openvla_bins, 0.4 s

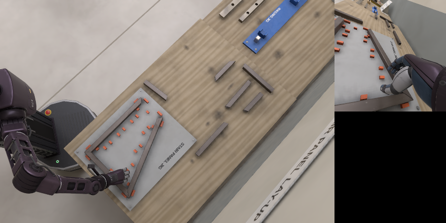R -227 285 1383, -1 7 100, 97 -23 3, 41, tips 13 13 104, 18 66 105, 3 66 105, -11 66 102, -23 68 92. Base. Camera 2347, 0 -25 -97

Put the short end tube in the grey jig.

153 128 128 128 142 184 128 128 128 128 128 128 128 128 128 128 128 128 128 128 128 128 128 128 128
